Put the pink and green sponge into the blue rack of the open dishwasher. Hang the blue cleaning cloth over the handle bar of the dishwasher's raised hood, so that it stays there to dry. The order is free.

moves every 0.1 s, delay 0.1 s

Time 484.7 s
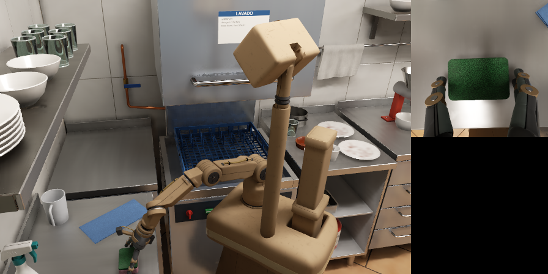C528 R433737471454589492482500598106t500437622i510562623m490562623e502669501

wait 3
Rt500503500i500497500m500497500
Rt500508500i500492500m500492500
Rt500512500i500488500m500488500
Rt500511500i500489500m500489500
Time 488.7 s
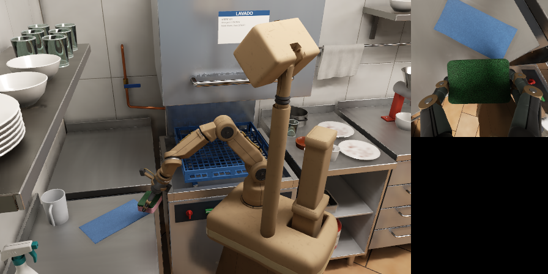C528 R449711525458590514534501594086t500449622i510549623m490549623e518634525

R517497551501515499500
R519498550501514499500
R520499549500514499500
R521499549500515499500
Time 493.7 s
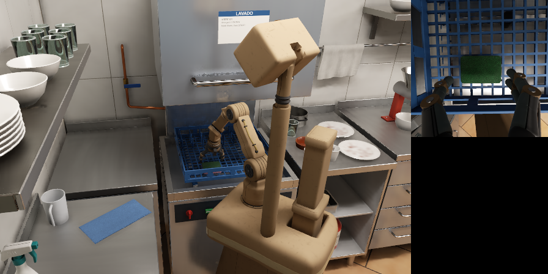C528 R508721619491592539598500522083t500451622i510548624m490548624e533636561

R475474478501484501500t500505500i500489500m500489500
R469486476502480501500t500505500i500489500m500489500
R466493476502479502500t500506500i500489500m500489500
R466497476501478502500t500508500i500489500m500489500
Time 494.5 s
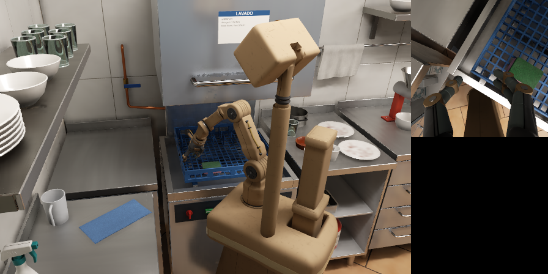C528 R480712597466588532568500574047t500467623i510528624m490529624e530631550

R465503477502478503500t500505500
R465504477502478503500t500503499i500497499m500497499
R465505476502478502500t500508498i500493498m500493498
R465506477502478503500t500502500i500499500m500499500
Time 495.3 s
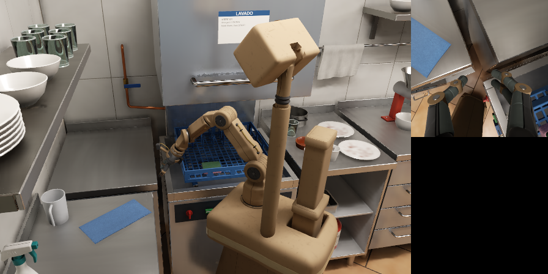C528 R449717576446584509509495600039t500473622i510527623m490526623e517639549

R465511478503478503500
R466511478502479503500
R469511479502480503500
R472510482502483503500
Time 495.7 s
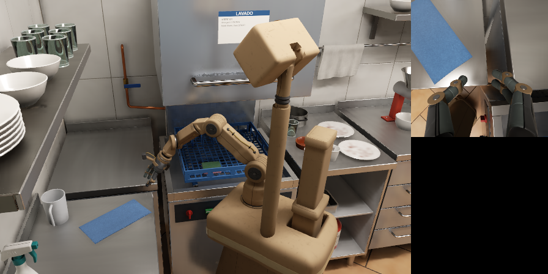C528 R434722565443582494477491597040t500472622i510527623m490527623e508648549

R479507487502487503500
R486505492501491502500
R493503497500495501500
hold
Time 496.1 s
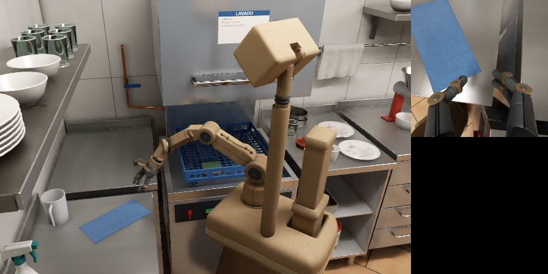C528 R427724561442580487464488592040t500472622i510527623m490527623e504654550

hold
hold
Rt500483500i500490501m500489500
Rt500482500i500491502m500491502
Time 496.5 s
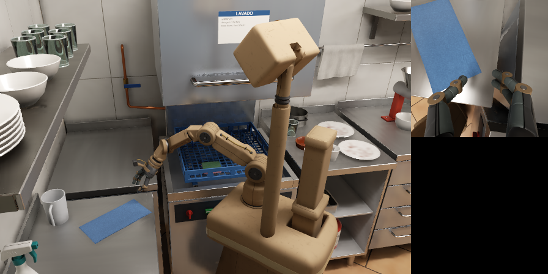C528 R427724561442580487464488592041t500470623i510526623m490525623e504654550

Ri500491501m500490501
Ri500489500m500489500
Ri500488499m500488499
Ri500490499
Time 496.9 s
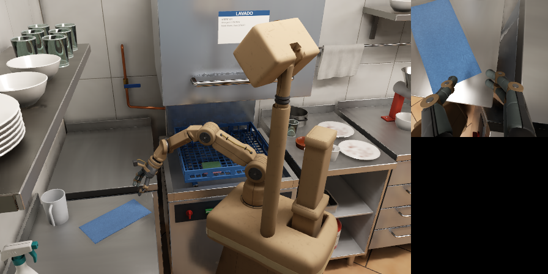C528 R427724561442580487464488592043t500455622i510513624m490512624e504654550

Rm500495499
hold
hold
R496506499
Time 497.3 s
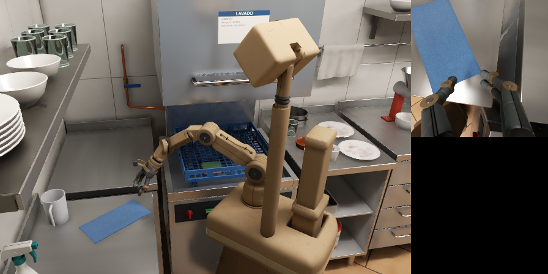C528 R427724561442580487464488592038t500455622i510507623m490507623e504654550

R490514497
R487517497
R487518497
R489517498
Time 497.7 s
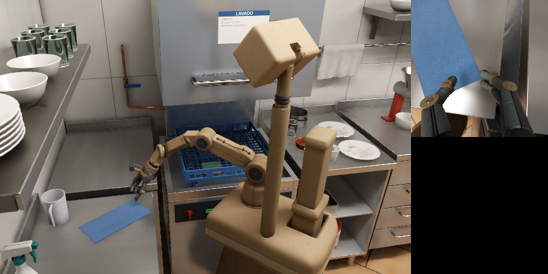C528 R422732559442580487463489592038t500455622i510507623m490507623e500663549

R491514498
R492511499
R494509499
R496507500
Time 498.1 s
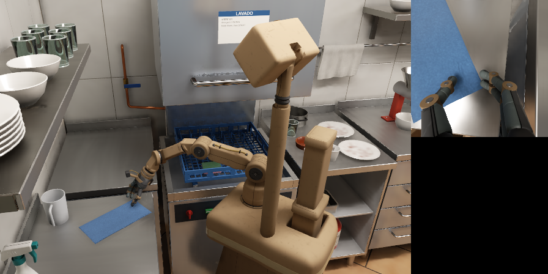C528 R418737558442580487463489592038t500455622i510507623m490507623e498671549

R496505500
R498503500
hold
hold
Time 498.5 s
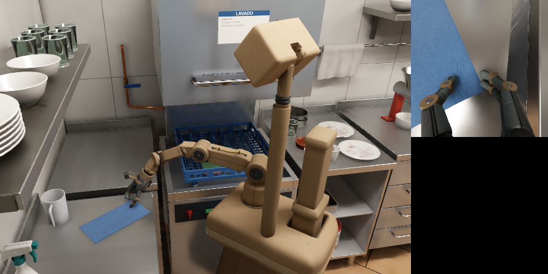C528 R417738558442580487464489592038t500455622i510507623m490507623e497674549

Rt500519500m500499500
Rt500520502
R500503501t500527497
Rt500524496
Rt500522495m500498500
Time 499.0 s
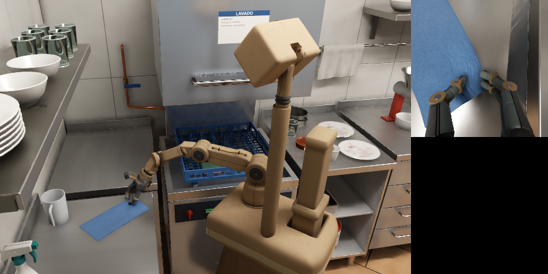C528 R417738558442580487464488592012t500481621i510507623m490507623e497674549

Rt500518496m500499500
Rt500517496
Rt500512496
Rm500500501
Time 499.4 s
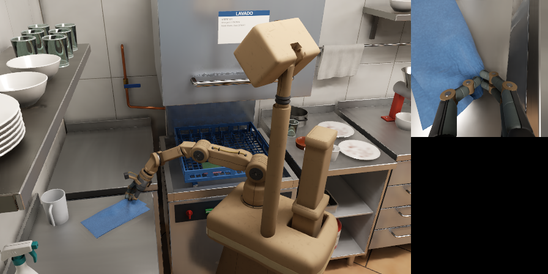C528 R417738558442580487464488592000t500498619i510507623m490507623e497674549

hold
Rm500498501
Rm500497501
Rm500496500
hold
Rm500497499
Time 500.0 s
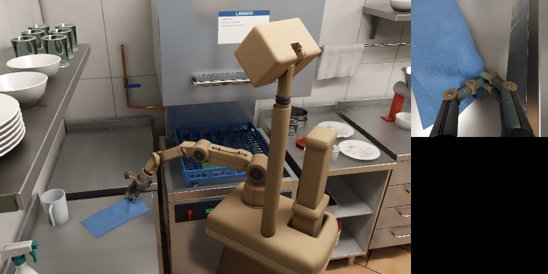C528 R417738558442580487464488592000t500501617i510507623m490507624e497673549

R500502501m500497498
R500497501m500498497e500496500
R500488501e500488500
R500479501m500498498e500481500
R501475501m500498500e500477500
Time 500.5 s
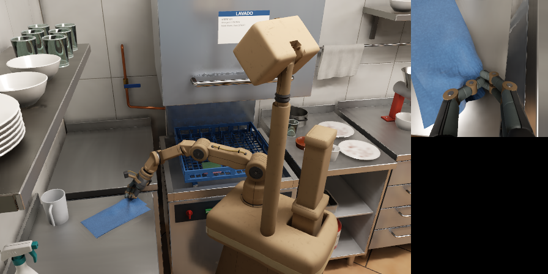C528 R417734558442580487464488592000t500502616i510507623m490508623e497668549

R501477501m500499500e500477500
R501479500e500479499
R501482500m500499500e500482499
R501485501e500485500
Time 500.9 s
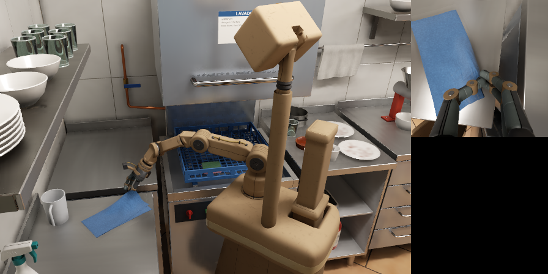C528 R417724558442580487464488592000t500503616i510508623m490508623e497659549

R500484501e500485500
R500482501e500482500
R501484501e499482500
R501491501e499489500
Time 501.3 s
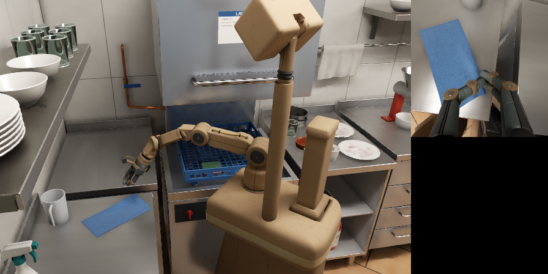C528 R417717558442580487464488592000t500503616i510508623m490508623e497651549

hold
hold
hold
hold
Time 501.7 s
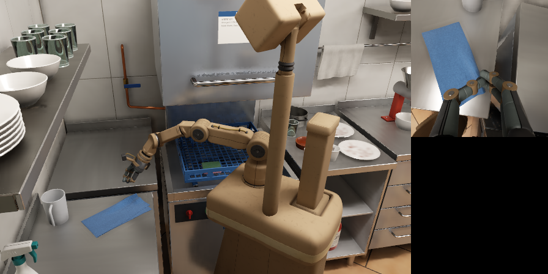C528 R417716558442580487464489592000t500503616i510508624m490508623e497651549

hold
Rt500481506
Rt500480507
Rt500476508
Rt500476504
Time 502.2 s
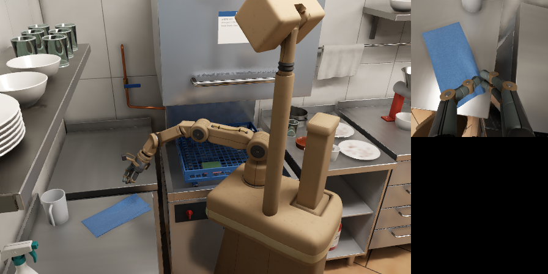C528 R417716558442580487464489592005t500487622i510507623m490507623e497650549

Rt500479501
Rt500481499
Rt500484498
hold
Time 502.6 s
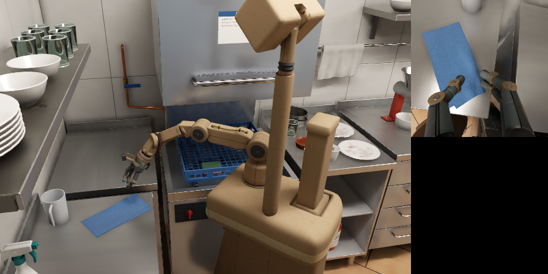C528 R417716558442580487464489592030t500463624i510507623m490507623e497650549

hold
hold
R501501501e500502499
R501508501e500508499
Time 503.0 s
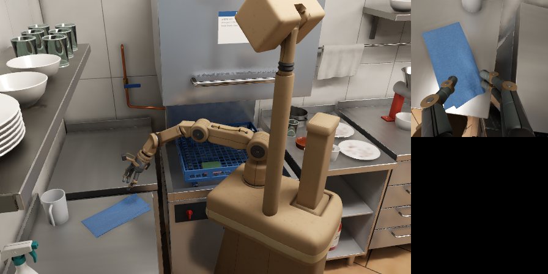C528 R417716558442580487464488592038t500455623i510507623m490507623e497651549

R501516500e500516499
R500522500e500522499
R500524501e500524500
R501519501e500519500
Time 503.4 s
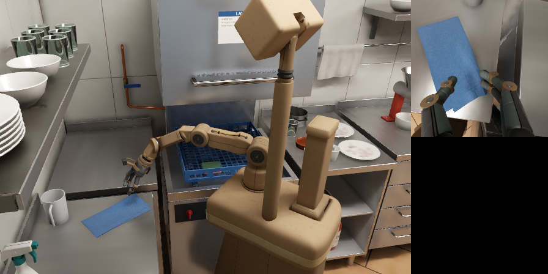C528 R417724558442580487464488592038t500455623i510507623m490507623e497660549

R501516501e500517500
R501512501e500515499
hold
hold
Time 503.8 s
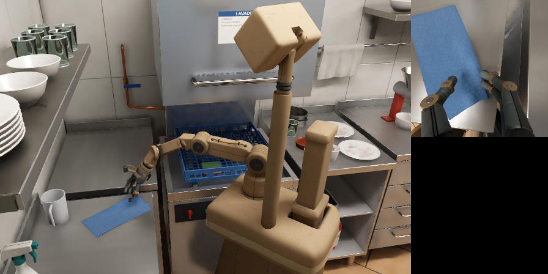C528 R417731558442580487463489592038t500455623i510507623m490507623e497665549

hold
hold
hold
R499502505500503502500
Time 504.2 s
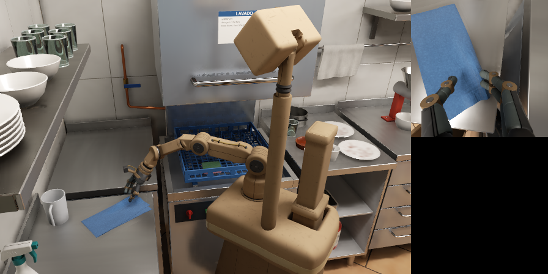C528 R417730558442580487464489592038t500455623i510507623m490507623e497665549

R498503509499507504500
R497506512496509504500
R496508513495509503500
R497511509495507502500
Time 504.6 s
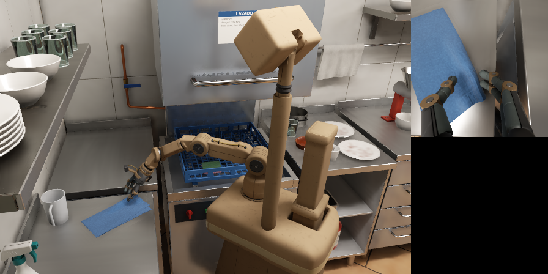C528 R415733562437577491476491597038t500455623i510507623m490507623e497668550

R499513503496504502500
R501511500498502501500
R502507499
R504503496500498498500
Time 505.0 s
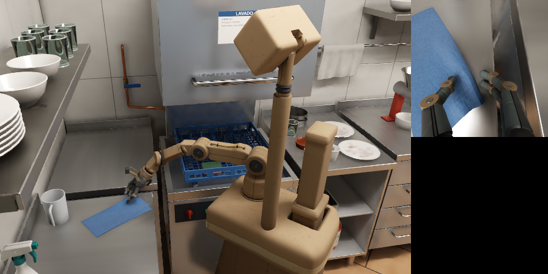C528 R415737563435575490480495598038t500455623i510507623m490507623e497672551

R506501493501496496500
R508500490502495495500
R509499488502494493500
R509500487502494492500
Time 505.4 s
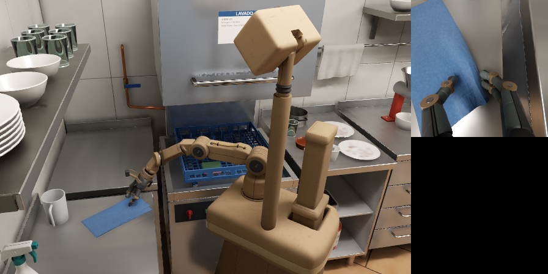C528 R418738558442581488472494596038t500455623i510507623m490507623e497669549

R509500488503494493500
R508500489503494493500
R507500491503494494500
R505501494504496497500
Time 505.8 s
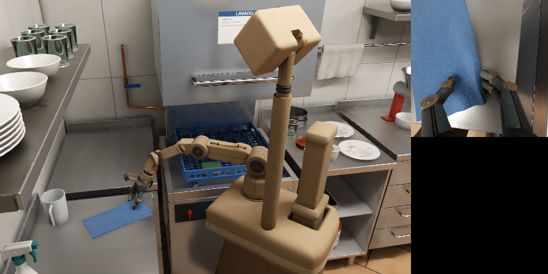C528 R422738553452587487463493593038t500455623i510507623m490507623e496668546

R503502496503498498500
R502502498502500499500
Rm500499500
Rm500498500
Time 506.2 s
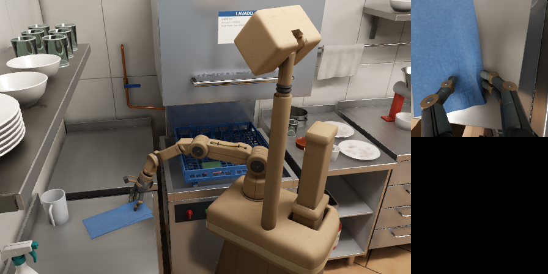C528 R422738552453588490462490592037t500456622i510507623m490507623e496666545

Rt500497499m500499500
Rt500509500
Rt500520500
Rt500519500
hold
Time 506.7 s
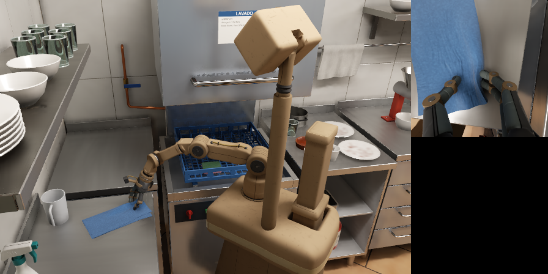C528 R422738552453588490461490592023t500469623i510507623m490507623e496666545

Rt500507499
hold
hold
Rm500501500
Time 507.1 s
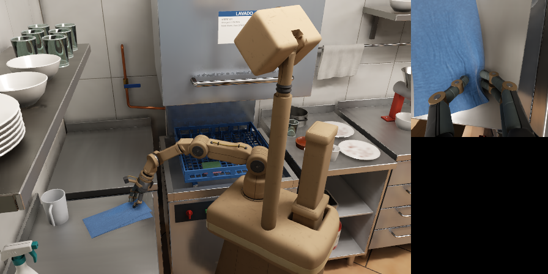C528 R422738552453588490461490592017t500476622i510507623m490507623e496666545

hold
hold
R501501501
R501500501m500500501
hold
Rm500500502
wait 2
Rt500506501
R500501501t500516499m500501500
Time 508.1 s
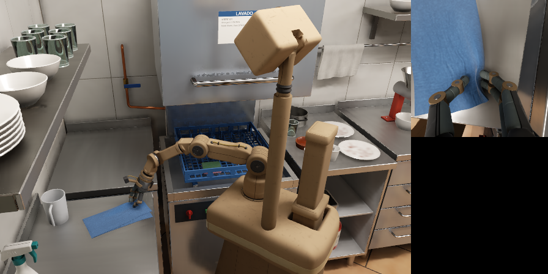C528 R423738552453588490462490592015t500477622i510507623m490506624e496666545

Rt500519497m500502499
Rt500520494m500503498
Rt500516494m500504498
hold
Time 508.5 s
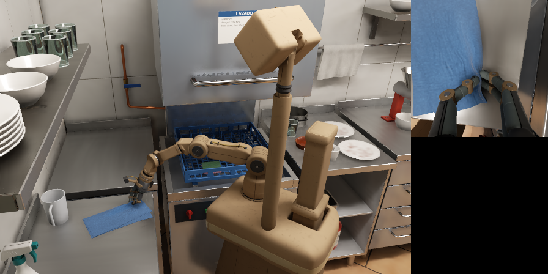C528 R422738552453588490462490592000t500496619i510508624m490509622e496666545

Rm500499500
Rm500496501
hold
Rm500494500
Rm500491499
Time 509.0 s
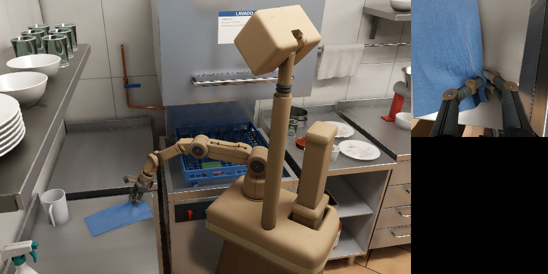C528 R422738552453588490462490592000t500499618i510510624m490511624e496666545

Rm500488498
Rm500487497
Rm500485494
Rm500485493
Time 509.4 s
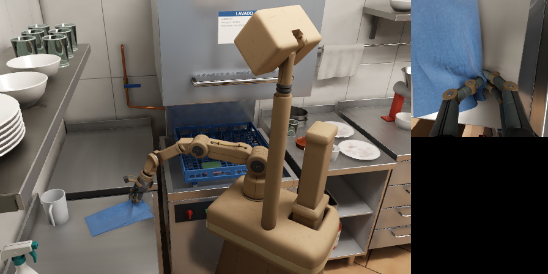C528 R422738552453588490462490592000t500499618i510510624m490508625e496666545

Rm500487494
Rm500488494
R501500500m500490495
R501493500m500491495e499493501
R500484501e500485500
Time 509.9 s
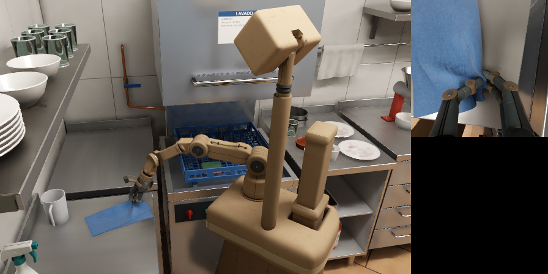C528 R422737552453588490461490592000t500499618i510510624m490508625e496664545

R501478501m500495497e500479501
R501476501m500497498e500478500
R501477501m500497499e500479500
R501482500m500497499e499483500
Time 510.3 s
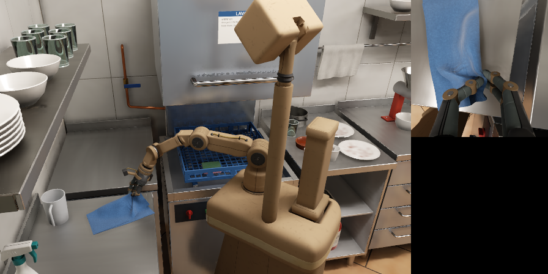C528 R422727552453588490462490592000t500500617i510510624m490510624e496655545

R500490500e499490500
hold
hold
hold
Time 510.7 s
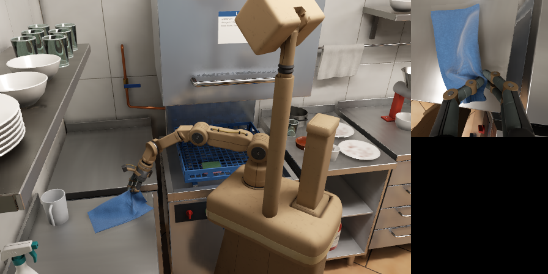C528 R422724552453588490462490592000t500500617i510510624m490510624e496652545

R501499501
hold
hold
hold
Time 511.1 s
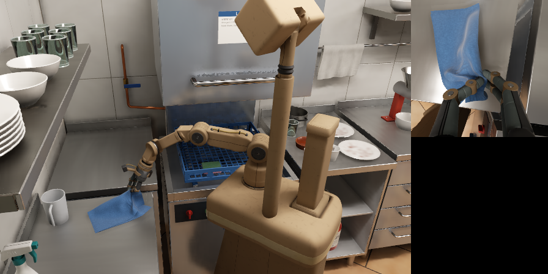C528 R422724552453588490462490592000t500500617i510510624m490510624e496652545

hold
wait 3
R502488500499502501500
R503475499499506503500
R504463498498509504500
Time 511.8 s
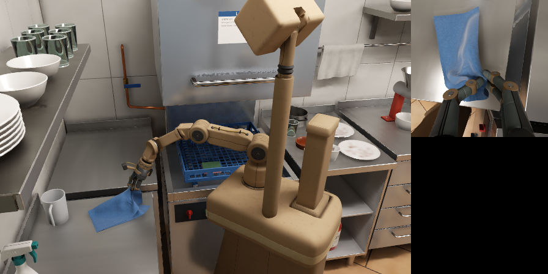C528 R423719552451587491466490593000t500500617i510510624m490510624e497646544

R505455498498511504500
R505450498498512505500
R505448497498513505500
R505448497497513505500
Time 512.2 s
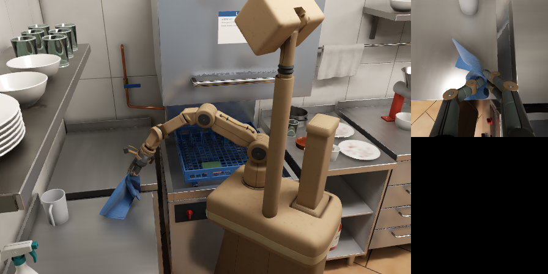C528 R425697550444583498484491598000t500500617i510510624m490510624e504628541

R505449498497512505500
R505449498498512505500
R505448498498512506500
R506448498499512507500
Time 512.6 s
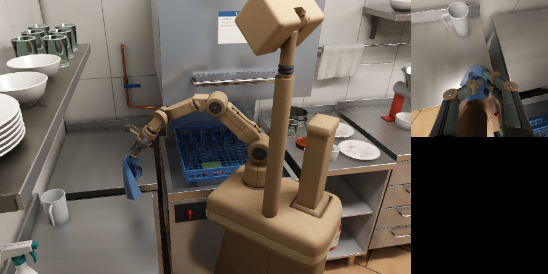C528 R427674549437578507504494600000t500500617i510510624m490510624e513616536

R508449498499511508500
R509449498500510508500
R510449499500509509500
R510450500501509510500
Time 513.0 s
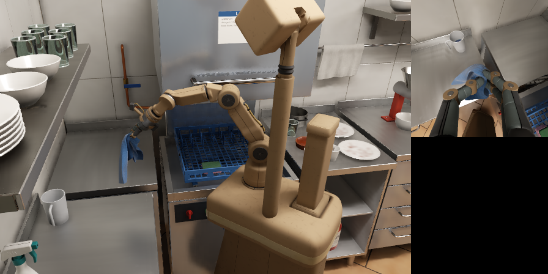C528 R431650548430569517520496598000t500500617i510510624m490510625e524608533

R511450499502508510500
R513450499502507511500
R514451500503507512500
R515451501504507512500
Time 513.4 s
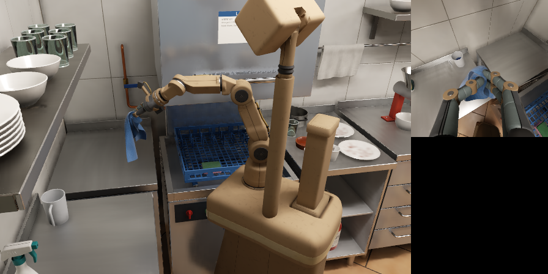C528 R436628547422556528532497595000t500501617i510510624m490510625e533604530

R515451501504506513500
R516452500505505513500
R517452501506505513500
R517452502506505514500
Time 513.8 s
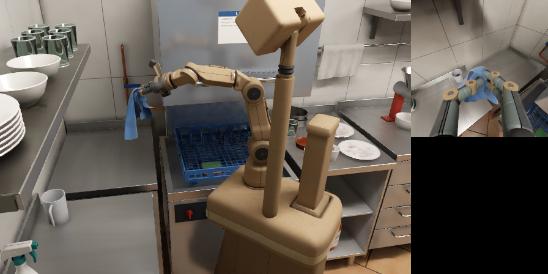C528 R444605547415537539540497591000t500501617i510510624m490510625e542602529

R518453502506505514500
R520455504507507513500
R523457506508508513500
R526459508508509512500
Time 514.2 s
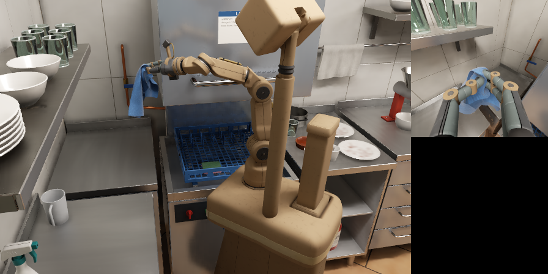C528 R453584548414515550550497587000t500501617i510510624m490510625e548601529

R528463510508511511500
R530466512509513511500
R532469514509514510500
R533472516509515509500
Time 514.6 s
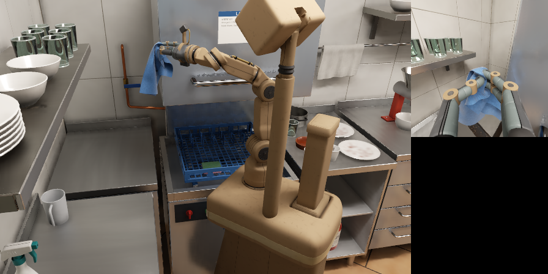C528 R467569553424494565565496576000t500501617i510510624m490510625e552601530

R534476518509516508500
R535480519509517507500
R535482519508518506500
R534483519508518506500
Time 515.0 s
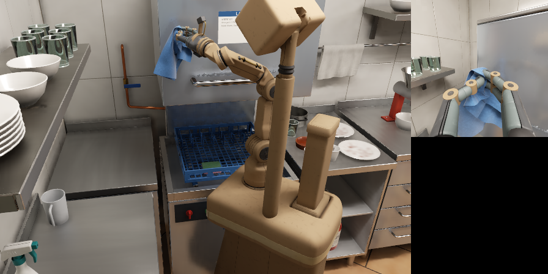C528 R483558560444477580582496556000t500501617i510510624m490510625e556602531

R534484520508517506500
R534485521508517505500
R534486521507517505500
R531489522504515504500
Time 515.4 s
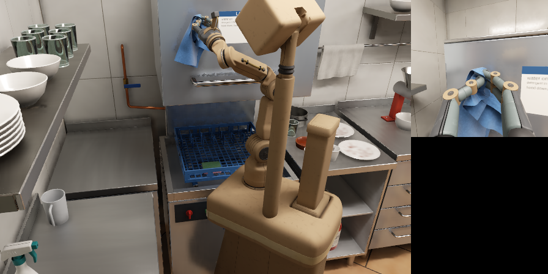C528 R500551568468463587594498534000t500501617i510510624m490510625e559602532

R527493522502512502500
R523497522500509501500
R519499522498508500500
R517501521497506500500
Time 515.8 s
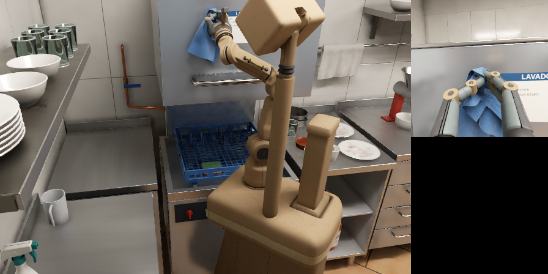C528 R511549577482462591598500519000t500501617i510510624m490510625e563603531

R515502520497505500500
R513502518497505499500
R511502515497504499500
R506501510
